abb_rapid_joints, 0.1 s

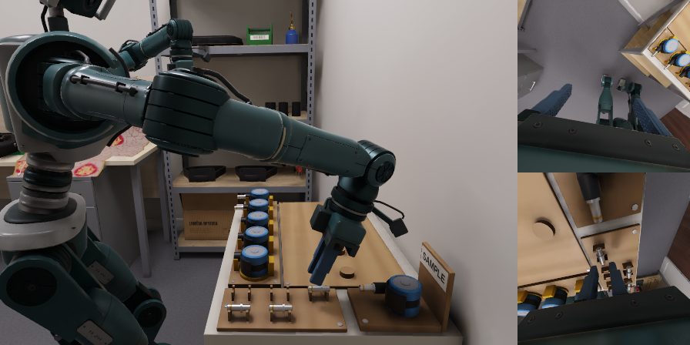R joints 82 67 -101 76 -77 90 -149, 399 -454 52, -34 15 -93, -42 -91 0, 20. L joints 116 59 -89 125 115 -101 69, 331 217 301, 0 0 -100, 0 -100 0, 110. Torso joints 398. Base. Camera 104 -907 387, 37 89 -28, 92 -39 -2
T_ROB_R: MoveAbsJ [81.7,67.3,-101.0,75.6,-76.8,89.7,-148.9], vmax, fine, tool0;
T_ROB_R: g_MoveTo 20.4;
T_ROB_L: MoveAbsJ [116.3,58.9,-89.0,125.3,115.1,-101.0,69.0], vmax, fine, tool0;
T_ROB_L: g_MoveTo 110.0;
Set_torso [397.7];
Set_base [0.0,0.0,0.0];

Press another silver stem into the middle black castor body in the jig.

T_ROB_R: MoveAbsJ [80.6,66.7,-101.1,74.8,-76.8,88.6,-149.3], vmax, fine, tool0;
Set_base [0.1,-0.1,0.0];
